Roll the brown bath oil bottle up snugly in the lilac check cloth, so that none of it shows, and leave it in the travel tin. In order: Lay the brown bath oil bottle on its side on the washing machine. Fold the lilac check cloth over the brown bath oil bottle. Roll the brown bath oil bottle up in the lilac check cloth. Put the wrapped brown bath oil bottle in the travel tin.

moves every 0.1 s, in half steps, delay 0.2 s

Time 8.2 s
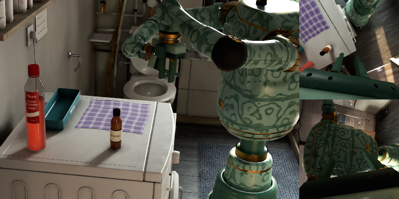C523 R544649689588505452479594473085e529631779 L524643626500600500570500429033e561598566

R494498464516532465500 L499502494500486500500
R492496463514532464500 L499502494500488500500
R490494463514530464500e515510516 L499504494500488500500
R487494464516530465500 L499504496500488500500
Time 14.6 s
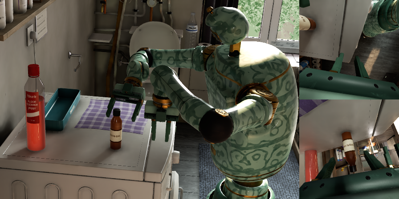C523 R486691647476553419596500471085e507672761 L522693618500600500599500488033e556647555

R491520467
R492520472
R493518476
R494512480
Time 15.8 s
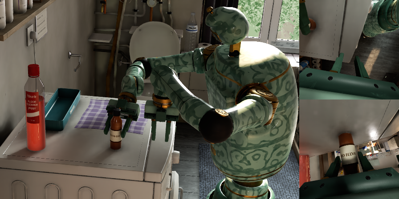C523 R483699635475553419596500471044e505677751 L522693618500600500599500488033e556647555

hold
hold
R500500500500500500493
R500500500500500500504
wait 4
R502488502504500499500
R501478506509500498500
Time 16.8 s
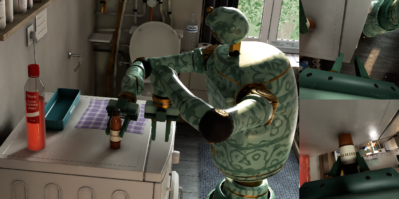C523 R483699635476553419596500471040e505677751 L522693618500600500599500488033e556647555

R500472516517498496500
R501474535526498493500
R500484555534498493500
R500494574543496491500
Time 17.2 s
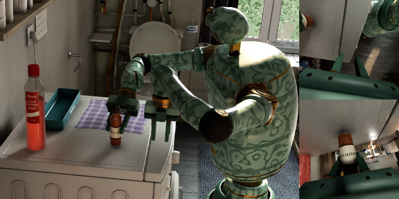C523 R483695639478564426596501472040e503667751 L522693618500600500599500488033e556647555

R498498585547496490500
R498498592550496488500
R500498592552496489500
R498498592552496489500
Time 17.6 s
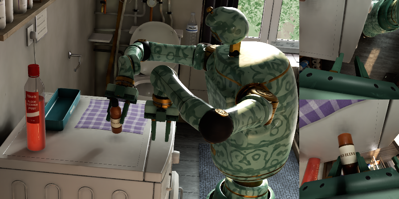C523 R482694655484583447597503475040e504653755 L522693618500600500599500488033e556647555

R499504590552496487500
R499510588552496487500
R499520582552496489500
R499526578552496489500
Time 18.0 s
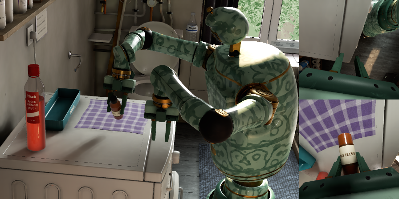C523 R482695675493598482598503480040e505642754 L522693618500600500599500488033e556647555

R500530576552496489500
R498532573551496491500
R498530567547496490500
R499528561543496491500
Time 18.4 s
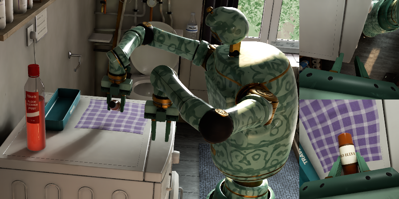C523 R481701692501598520599502484040e505638747 L522693618500600500599500488033e556647555

R500526549536496494500
R500524537528498496500
R502526521517500496500
R500524508
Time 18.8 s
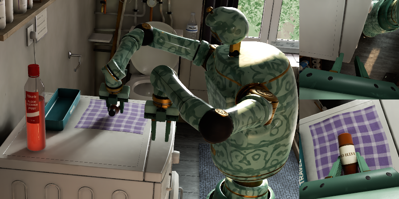C523 R481708704505588548599500488040e504638741 L522693618500600500599500488033e556647555

R502514502
hold
hold
hold
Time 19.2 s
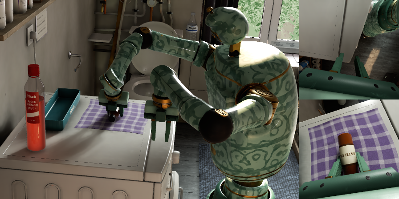C523 R481712706507585552599500488040e504640740 L522693618500600500599500488033e556647555

R500498500500498500500
R503498505
R505498507502498500500
R503500505
R502504500
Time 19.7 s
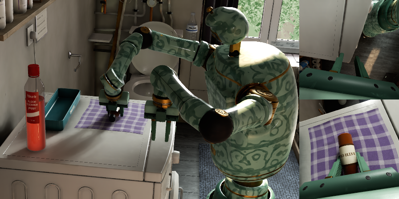C523 R481712707506585553599500489040e504640741 L522693618500600500599500488033e556647555

R500508500
R500498500
hold
hold
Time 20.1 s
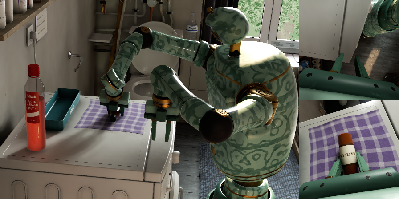C523 R482712707506584553599500489040e504640740 L522693618500600500599500488033e556647555

hold
hold
hold
R502500500500500500512
hold
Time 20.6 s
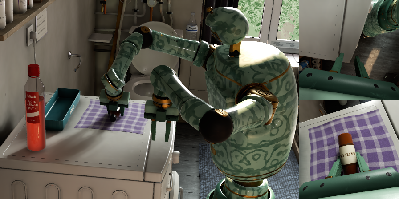C523 R481712707506585553599500489040e504640740 L522693618500600500599500488033e556647555

hold
hold
R500492498 L498500508
R498476489 L493502521
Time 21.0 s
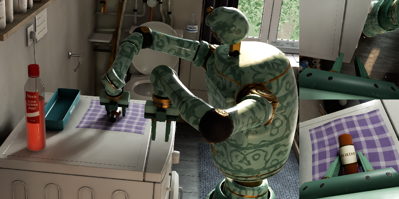C523 R482712707506584553599500489052e504640740 L522693618500600500599500488033e556647555

R500460484498500502500 L487504540
R502446480496500501500 L480506561
R514452493489500502500 L477508577
R535474520477500503500 L473510586
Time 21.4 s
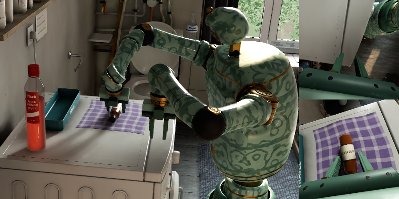C523 R482703704505585552599500489052e505634739 L519694627500600500599500488033e548647562

R553492546465500503500 L471512594
R564500561458500503500 L471510596
R568504562456500505500 L469510594
R565510557460500504500 L472512590500498500500
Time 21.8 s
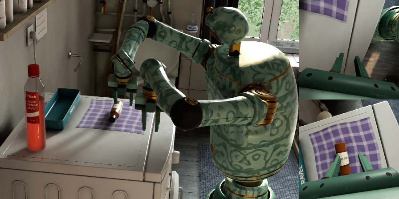C523 R494700714502597526599501489052e510633764 L511697649500600500599500488033e534648579

R560522554467500503500 L472516590
R549534546475502501500 L473520584
R537538535484502500500 L478528573502500502500
R525530524492500500500 L484538556e486532554
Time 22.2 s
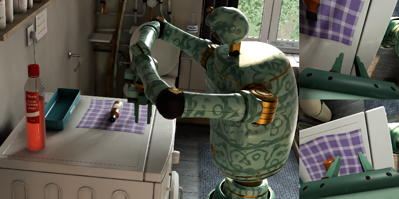C523 R505705724500600504599501489052e524644790 L506700666501600499599499489033e526649598

R517520514496500499500 L489542543
R507508506 L494534529
L497522516
L499510506
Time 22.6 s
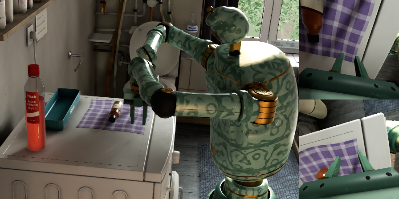C523 R508710727500600500599500489052e529648796 L503709677501600500599499489033e523655608

hold
hold
R500500500500500500482
R500506498 L503506497
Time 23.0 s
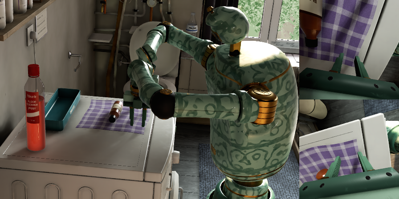C523 R508710727500600500599500489051e529648796 L503710677500600500599500489033e523656608

R503510497500498500500 L505516495
R503514497 L503520497
R500516498 L502518498
R500514500 L500514500
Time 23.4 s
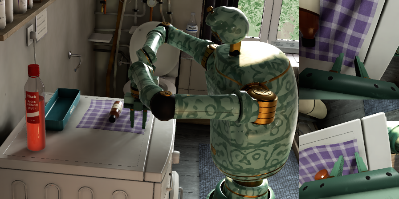C523 R509712727500600500599500489034e528649796 L503712676500600500599500489033e523657607

R500512500 L500514500
R500512500
R500510500 L500510500500500500500
R500508500 L500508500
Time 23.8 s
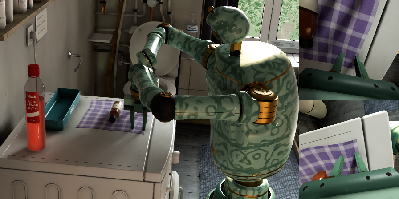C523 R509713727500600500599500490033e528650796 L503713676500600500599500489033e523658608

hold
hold
R500506500
L500506500
R500506500500500500500
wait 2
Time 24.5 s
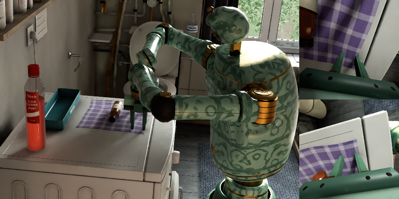C523 R509713726501600500599499490034e528650796 L503713676500600500599500489033e523658607

hold
R500506500500502500500
R500506500500502498500 L500508500500500498500
hold
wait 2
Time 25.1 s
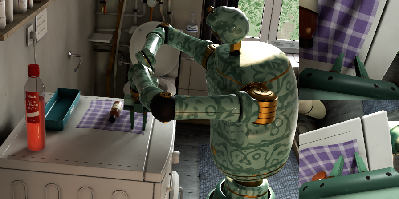C523 R509713726502600500599498489034e528650795 L503713676500600500599500489033e523658607

L500506500
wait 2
R500506502500500500495 L500506500500500500495
hold
R500506500500500500495 L500508500500500500495
hold
R500506502500500498495 L500508500500500498495
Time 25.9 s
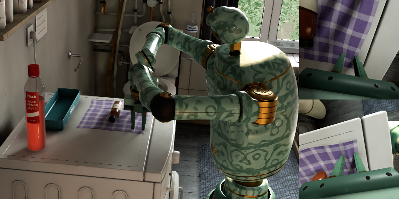C523 R509713726502600500599498489024e528650795 L503713676500600500599500489023e523658607

hold
R500506502500500500495 L500506500500500500495
hold
R502506500500500500496 L500508498500500500496
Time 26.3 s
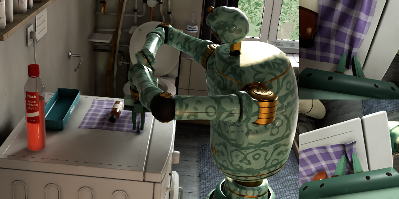C523 R509713726502600500599498489014e528650795 L504713676501600501599499489013e523658607

R506506501 L504508499
R510506500500500500497 L511508498498500500497
R517506498 L517506498
R521506498500500498497 L519506496500500498497
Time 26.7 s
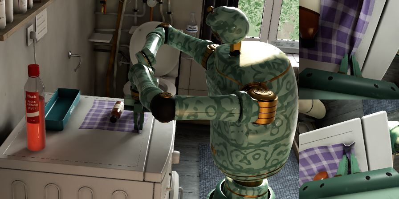C523 R509713726502600500599498489005e528650796 L504713676500600501599500489003e523658607

R521506498 L519508496
R515506499 L515508497
L509508498498500500505
hold
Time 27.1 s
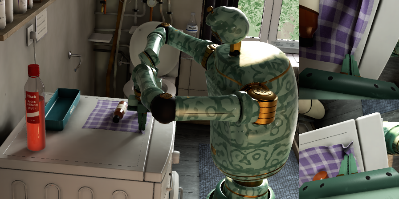C523 R513713726502600500599498490002e528650796 L508713676500600501599500489002e524658606

R502506500500500500505
hold
hold
hold
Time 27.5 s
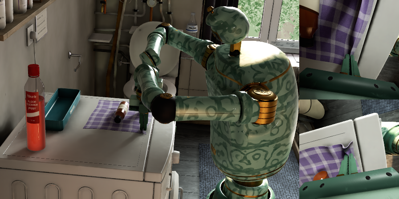C523 R513713726502600500599498490002e528650796 L508713676500600500599500489002e524658606

R493492503 L489494502
R483478502500502500500 L477480503
R471462504500502502500 L466464507
R460450504 L458454507
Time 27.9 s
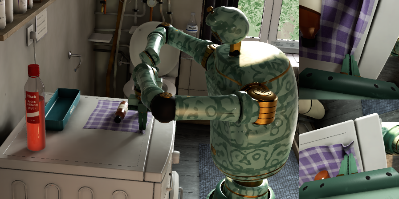C523 R512711726502600500599498489002e529649796 L506711676501600500599499489002e524656607

R452450506 L449452507
R445456508 L443454508
R441468510502500502500 L439464509
R439480507 L437478509502500502500
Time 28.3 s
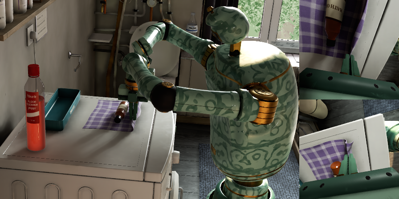C523 R501700727501600499599498489002e528644794 L495701678502600500599498489002e523648612

R439496507 L439496507
R445512506 L443512506
R456524507 L454522506
R468530505 L466530505
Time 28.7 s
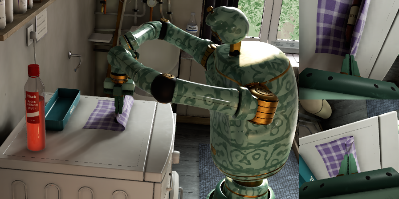C523 R488699729501600500599499489002e524644791 L481699679501600500599499489002e523647621

R479532502 L477534503
R485530501 L483530502
R492526500 L489528502
R496522501 L496524501
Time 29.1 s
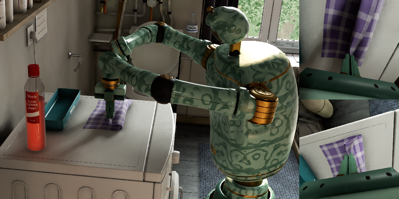C523 R482706729501600500599499489002e522648789 L475706680501600500599499489002e523651626

R498514502 L500512500
hold
R502500500
hold
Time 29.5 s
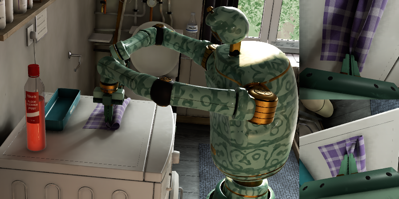C523 R481709730500600500599500489002e522650789 L475709680501600500599499489002e523653627

R502500500500500500516 L500502498500500500516
hold
L500500500
hold
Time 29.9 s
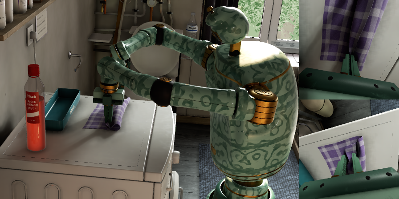C523 R482709730500600500599500489018e522650790 L475709680501600500599499489018e523653626

hold
hold
hold
hold
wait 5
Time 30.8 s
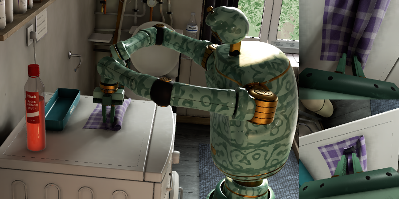C523 R482709730500600500599500489018e522650789 L475709680501600500599499489018e523653627

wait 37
R500496500 L500496500
R496484501502500502500 L496484501
R490470500500500508500 L494470501
R487458495502500517500 L493454492
R488452491504500528500 L496446481
R491456484504500540500 L509456459e499480451
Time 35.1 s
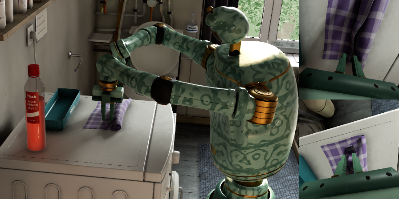C523 R480704730496600500599504489018e522647790 L474704680501600500599499489018e524649628

R493462478506500548500 L520468439
R493468476507500551500 L524472427
R493470474507500553500 L527474424
R493476476507500553500 L528476426
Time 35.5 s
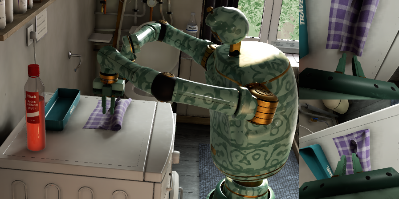C523 R478695725460592505591540490018e524645791 L477695667500600500599500489018e524644613

R493480476507500553500 L528474428
R493484476506500555500e478496477 L526476428
R493486476507500553500e471502465 L525478434
R495486476507500553500e465512462 L519482449
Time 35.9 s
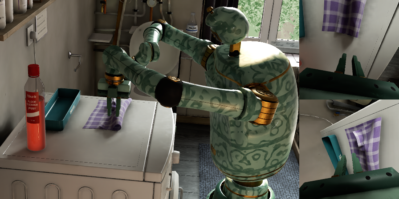C523 R476690720430571508571570492018e521644787 L482690653500600501599500489018e528641595

R494488478507500553500e463520455 L511490468
R494490480507500553500 L505496485
R496490479505500550500
R500492480505500544500
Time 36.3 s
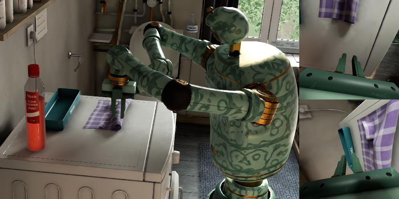C523 R475688716408537511537593496018e513648777 L486687644500600501599500489018e531639588

R501494484504500538500 L502498500
R498496489504500528500
R499498496502502517500
R500498498
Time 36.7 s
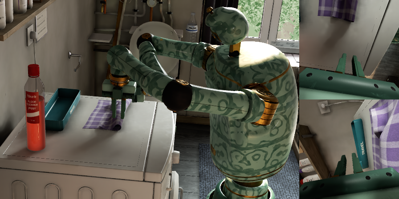C523 R475686711401506511506600499018e509659770 L486686643501600500599499489018e531639588

R500500500502500502500
hold
hold
R502500500500500500540
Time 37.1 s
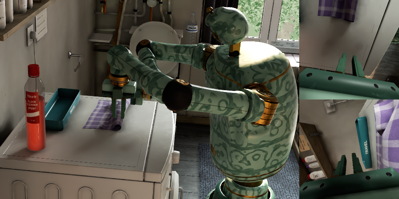C523 R474685711401500511500600500018e509662770 L486686643501600500599499489018e531639588

R504502501500500500540
R504504501500502500540
R504506501500502500527
R502508500
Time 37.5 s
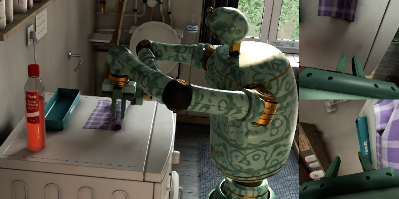C523 R475686711401500511500600500058e509664770 L486686643501600500599499489018e531639588

R500506500
R500506500
R500506500
R502506500
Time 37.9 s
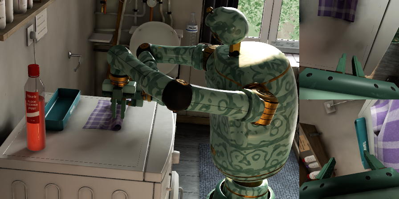C523 R475687711401500512500600500085e509666770 L486686643501600500599499489018e531639588

hold
R500500500
hold
hold
